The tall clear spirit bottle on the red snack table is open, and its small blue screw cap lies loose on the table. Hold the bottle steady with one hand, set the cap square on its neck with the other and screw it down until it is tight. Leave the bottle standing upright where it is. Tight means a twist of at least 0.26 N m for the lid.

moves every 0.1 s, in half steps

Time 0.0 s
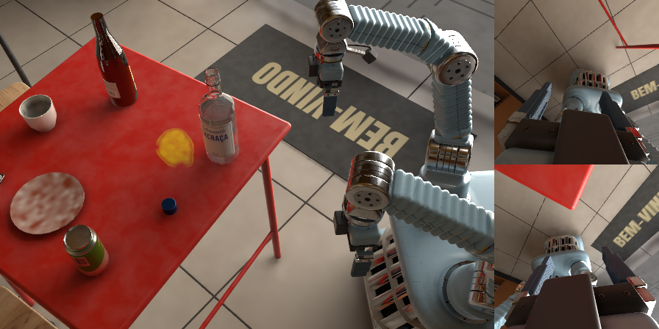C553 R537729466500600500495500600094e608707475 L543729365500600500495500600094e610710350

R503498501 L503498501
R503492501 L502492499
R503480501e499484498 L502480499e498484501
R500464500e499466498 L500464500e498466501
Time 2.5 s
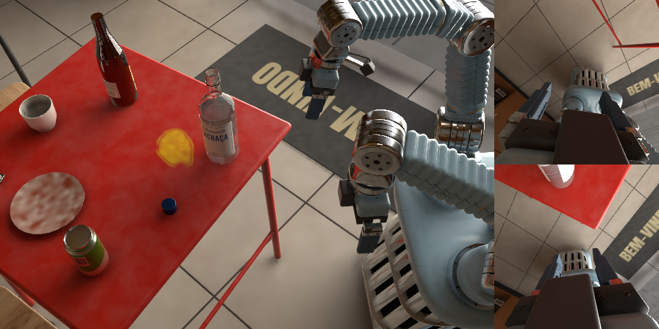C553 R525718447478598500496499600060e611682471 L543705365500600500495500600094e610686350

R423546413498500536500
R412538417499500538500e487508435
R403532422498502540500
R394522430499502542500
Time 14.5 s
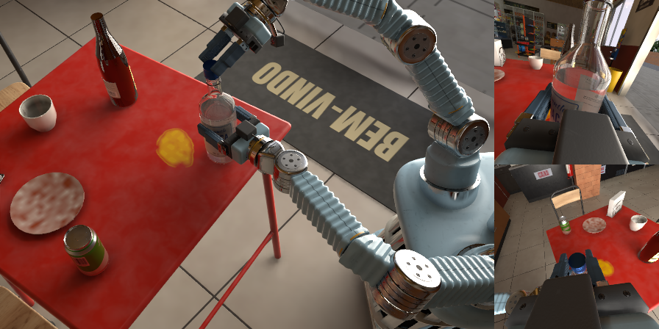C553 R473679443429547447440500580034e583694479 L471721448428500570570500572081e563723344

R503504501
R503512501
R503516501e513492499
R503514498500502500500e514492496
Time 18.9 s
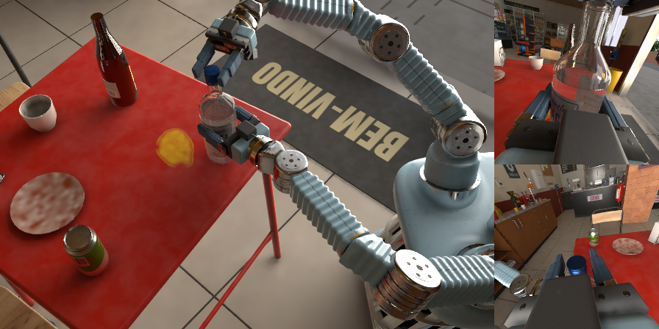C553 R472684441457519412410500544050e573704490 L471721448428500570570500572081e564723344

R504500500495482503460
R504498500498492501460
R503500501500498500490
R500498500500506500490
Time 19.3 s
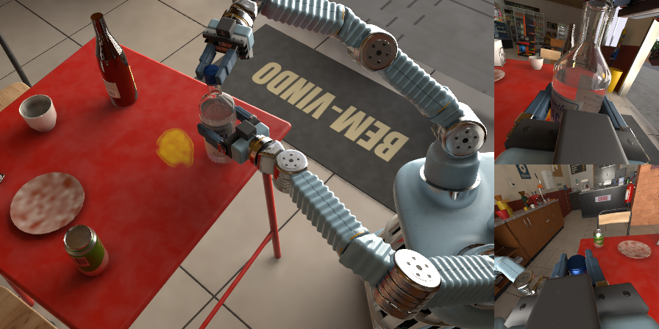C553 R472684441462518409408500539034e567709489 L471721448428500570570500572081e563723344

R500498500498518501490
R498498501498532501500
R497498502500546500500
R495498503500556500500
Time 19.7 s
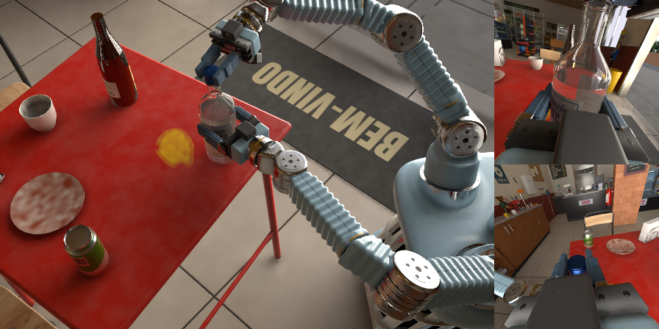C553 R471684441442517420419500559034e580699493 L471721448429500570570500571081e563724344

R496500505500560500500
R496500505502560499500
R497502506502560499500
R497502506502558499500
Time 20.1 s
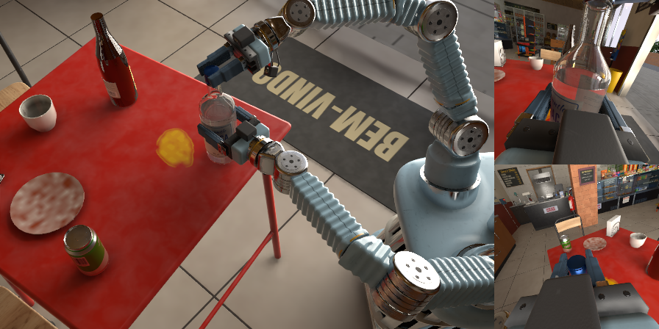C553 R470685442416517449448500586034e596689491 L471721448428500570570500572081e563724344

R499502505500550500500
R498504504499542498500
R497504502499538498500
R497506502501540497500
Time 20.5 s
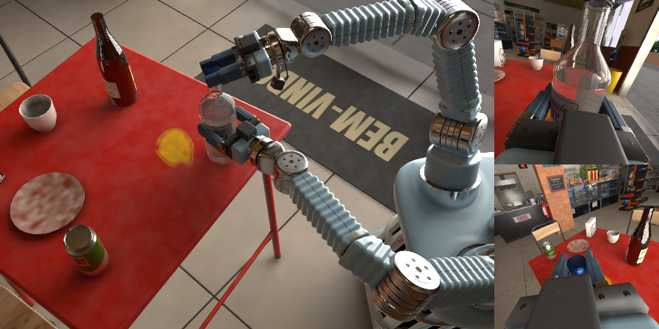C553 R470685444405517474474500597034e603685479 L471721448428500570570500572081e563724344

R498504504501542497500e519492375
R498504504501546497500
R500504507499554498500
R501502506500560500500
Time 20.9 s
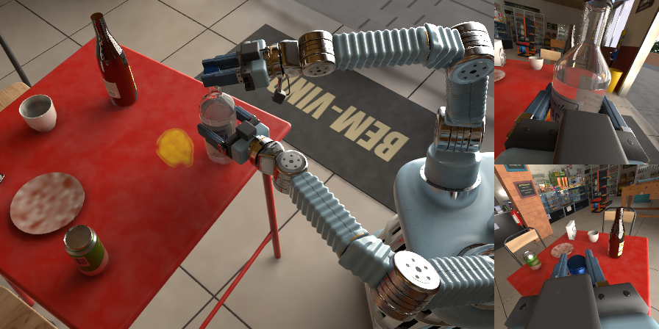C553 R470684445402517504504500600034e606685454 L471721448428500570570500572081e563724344

R504502507500564500500e472566338
R504500507500564500500e452578368
R504500507500564500500e435584397
R505500504500562500500
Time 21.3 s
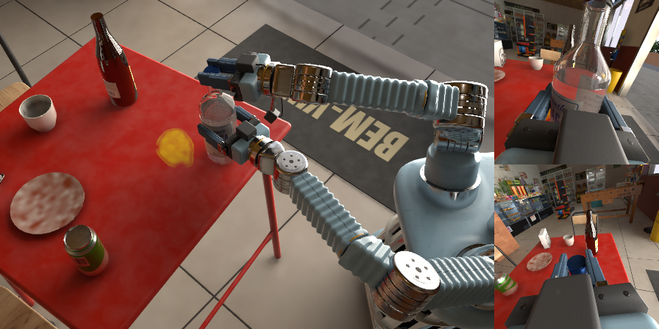C553 R470684447411517543543500590034e600697428 L471721448428500570570500572081e563724344

R505500504500560500500
R505500501500552500500
R505500501498542501500
R504500500498528501500
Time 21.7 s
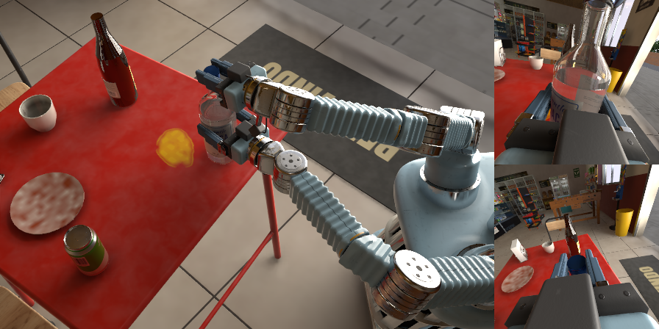C553 R471685448429517568569500572034e584710424 L471721448428500570570500572081e563723344

R503500498
hold
hold
hold
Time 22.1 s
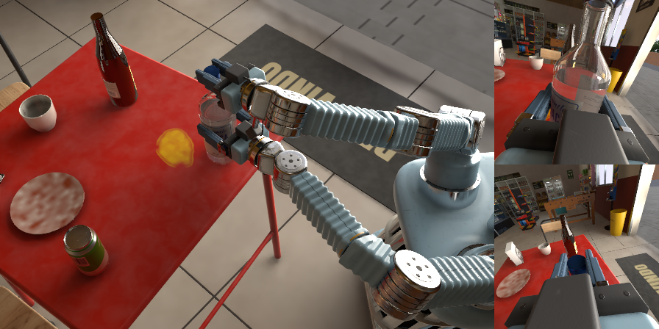C553 R471685448431517571572499570034e579712425 L471721448428500570570500572081e563723344

R502500496500500500516
hold
hold
hold
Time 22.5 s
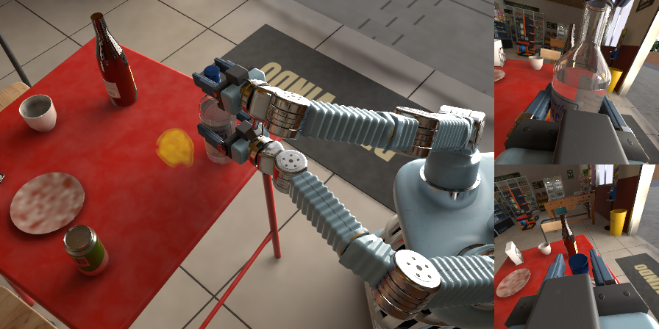C553 R471685447431517571572499570050e579712425 L471721448428500570570500572081e563723344

R502498499498494501500
R499496498498478501500
R499496498500460500500
R500496496500440500500
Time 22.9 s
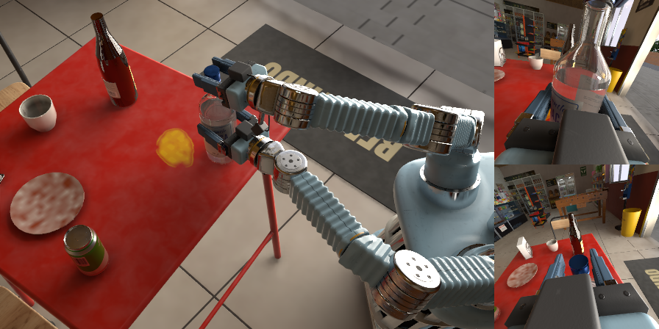C553 R470685447421517558559500581050e587708423 L471721448429500570570500571081e563723344

R499500494500430500500
R499500491500424500500
R498502489499422498500
R500502488499422498500
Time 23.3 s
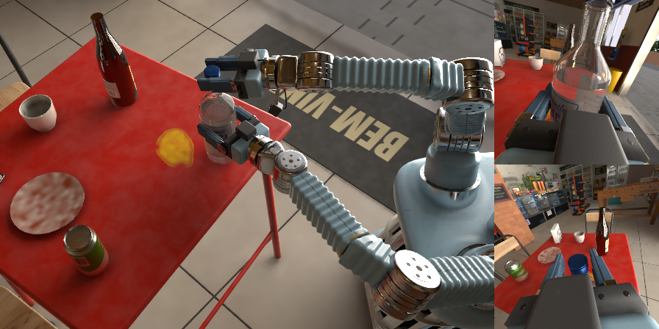C553 R469686445403518515515500599050e605691436 L471721448429500570570500571081e563723344

R503498489500428500500
R506494490500442500500
R508490493498454501500
R507490496498460501500e477506623
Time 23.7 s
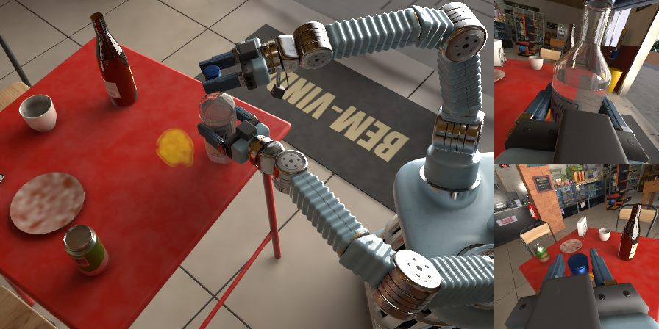C553 R469686443404518481480500598050e604684469 L471721448428500570570500572081e563723344

R508490498499462503500
R507488496501462502500
R510488497501460502500
R510490497500460500500e468522556
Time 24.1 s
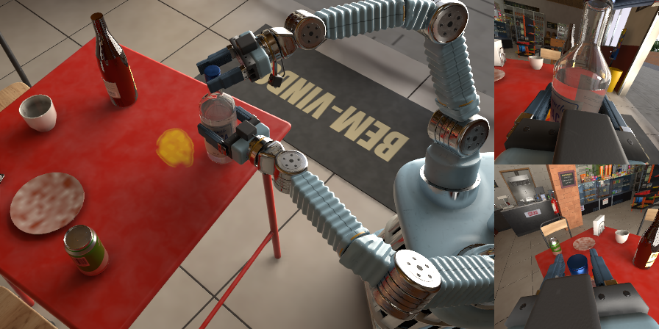C553 R470686442411518458457500590050e599687487 L471721448428501570570500572081e563723344

R508492498500456500500e463524540
R508492490500444500500
R507494491498432501500
R509492495498426501500
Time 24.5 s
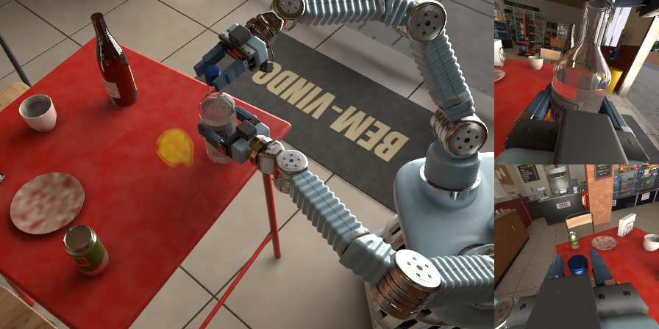C553 R471685441432519429428500569050e591692493 L471721448428501570570500572081e563723344

R510494497498428501500
R509496499499442503500
R507498500498456501460
R507498500498476501460
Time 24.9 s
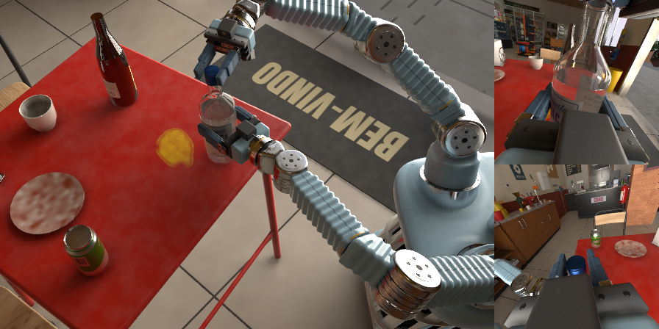C553 R472684441460518410408500540035e570706491 L471721448428501570570500572081e563723344

R504500500500490500460
hold
R500500500500502500500
R500500500500512500500
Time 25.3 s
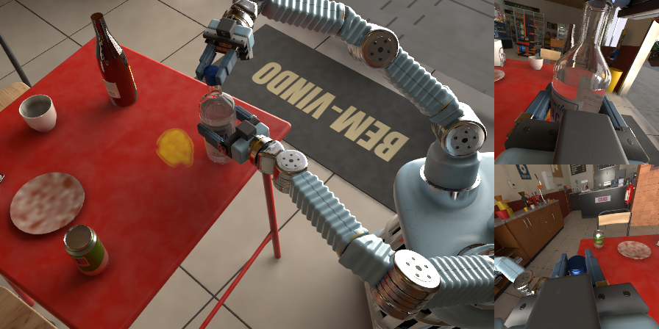C553 R472684441461517409408500539034e567709490 L471721448428500570570500572081e563724344

R498500501500526500500
R497500502500544500500
R495500503500554500500
R495500503502560499500
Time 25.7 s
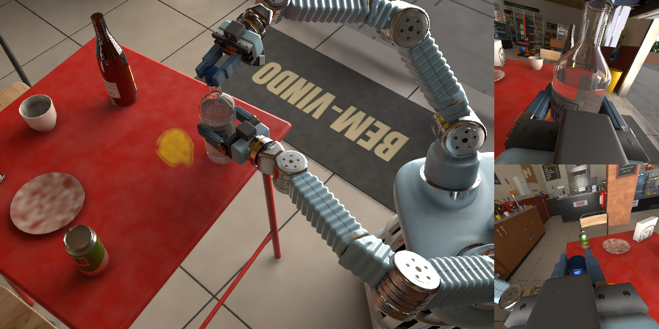C553 R471685441437517424423499563034e583697494 L471721448428500570570500572081e563724344

R496502505501562497500
R497502506501562497500
R498504508501560497500
R497504506500552500500 L501496502
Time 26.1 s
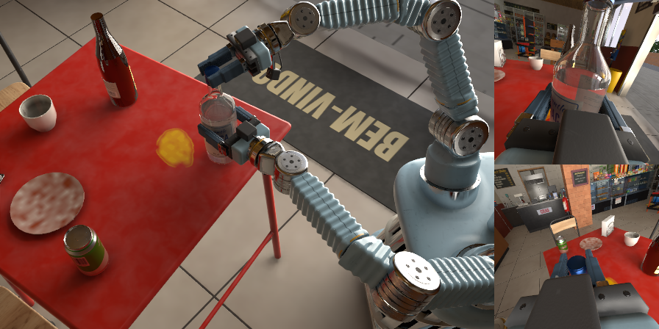C553 R470685442413517454454500589034e597688491 L472721448428500570570500572081e563724344

R496504505500544500500
R498506504499538498500e524480426
R498506504501540497500
R498506504501542497500e521488386
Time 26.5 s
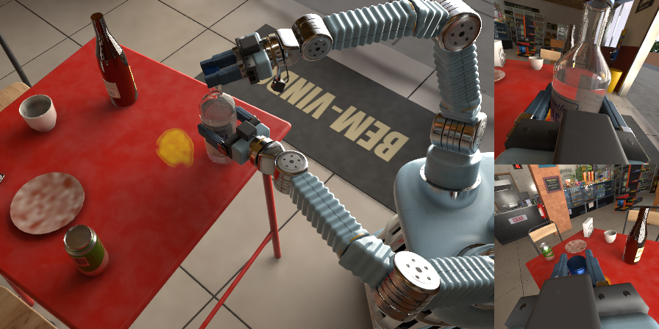C553 R470685444404517478478500598034e603684477 L472721448428500570570500572081e563724344

R498506504501544497500
R499506505499550498500
R500504507499558498500
R502504508500562500500
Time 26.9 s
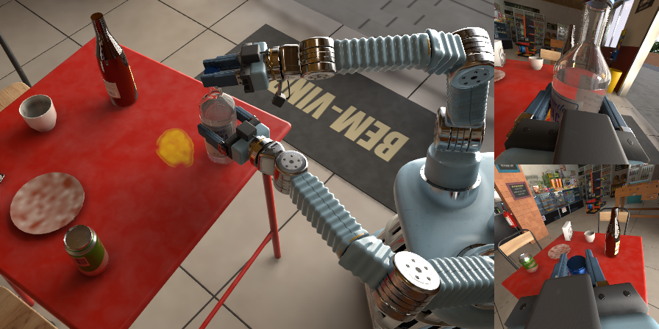C553 R470685445402517510510500599034e606685451 L471721448428500570570500572081e563724344

R502502508500564500500
R504502507500566500500
R504502507500566500500
R506500506500564500500
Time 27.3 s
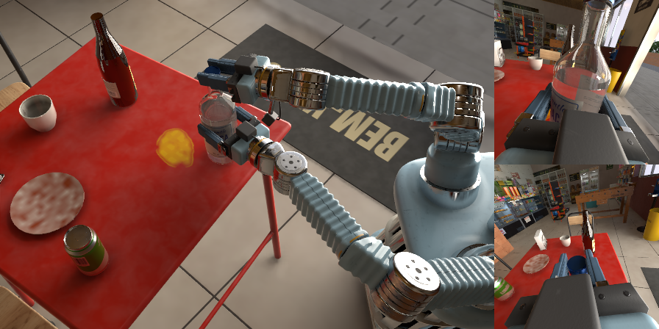C553 R470685447414517547548500588035e599698428 L472721448429500570570500571081e563724344

R508500505501562502500
R508500502501552502500
R507500500501542502500
R506502499500526500500
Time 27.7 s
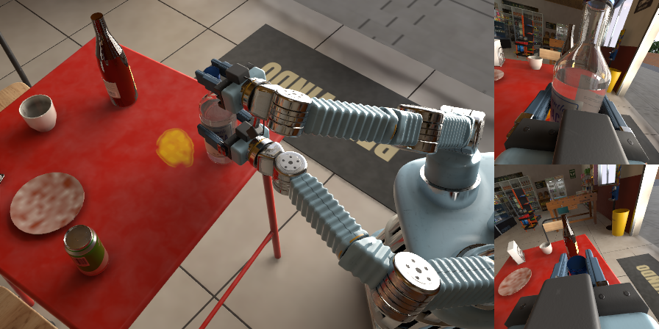C553 R471685447431517571572500570034e581710426 L471721448429500571571499571081e563724344

hold
hold
hold
R503502498498502501530 L502496503498498501513
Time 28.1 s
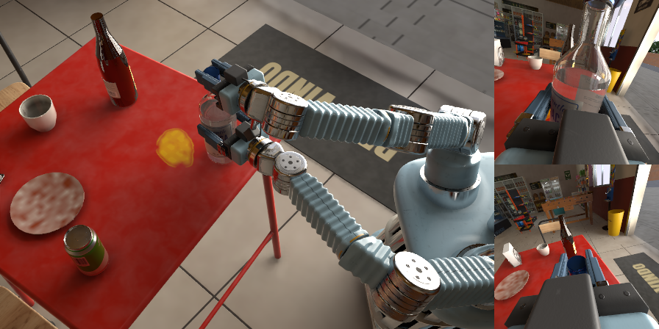C553 R471685447433517572573499568035e577713427 L471721448429500571571499571081e563724344

hold
hold
hold
R510496494 L509498495
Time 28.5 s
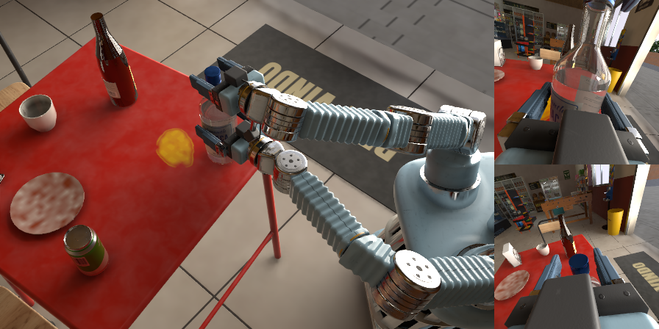C553 R471685447434517573574500567064e577713427 L471721448429500570570500571094e563723344

R525496476 L525496479
R544494456 L543494458
R558492440 L557494443
R568490439 L565494436e541498425
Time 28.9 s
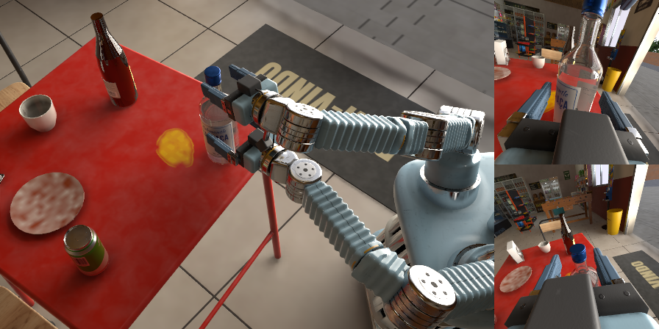C553 R479685439433517573574500567064e583712422 L480721440428500570570500572094e568722336

R579488442 L573492434
R580486451 L575490435
R568488465 L580486439
R548492479 L574488445
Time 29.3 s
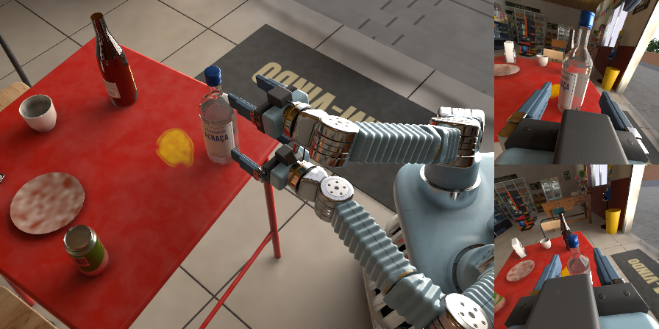C553 R492683430433517573574500568064e596709415 L494719428428500570570500572094e579720322

R525494492 L561488457
L541492471
L521494485
hold
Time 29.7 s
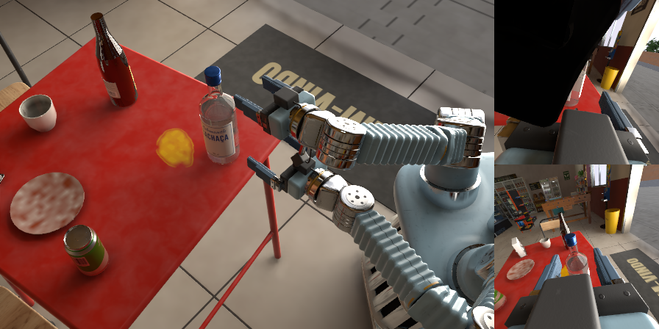C553 R494682429434517573574500567064e599709414 L501718422428500570570500572094e588718315

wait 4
R502496503 L502496503
R501496506
hold
R502498503
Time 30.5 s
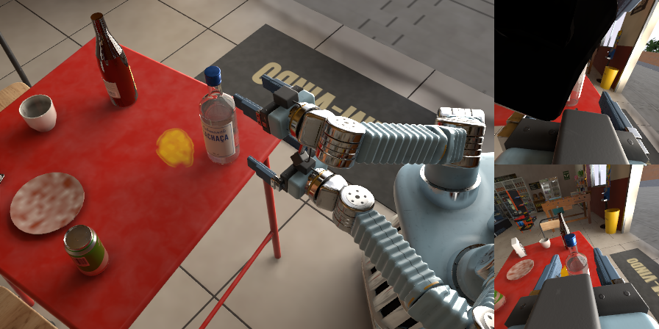C553 R494682430434517573574500567064e599709415 L501718423429500570570500571094e588718315

hold
hold
hold
hold
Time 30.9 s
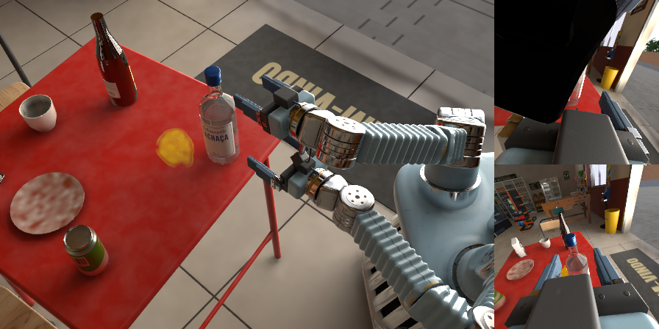C553 R494682429434517573574500567064e599709414 L501718422429500570570500571094e588718315

hold
hold
hold
hold
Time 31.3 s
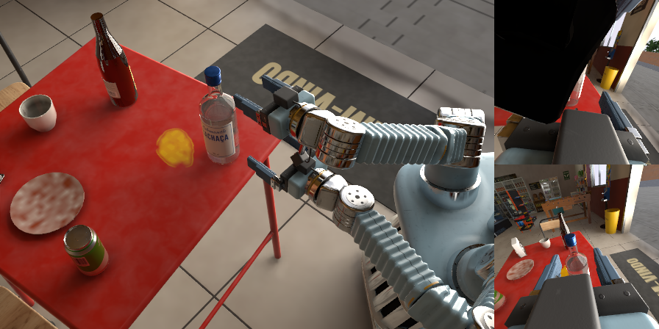C553 R494682429434517573574500567064e599709414 L501718422429500570570500571094e588718315

done
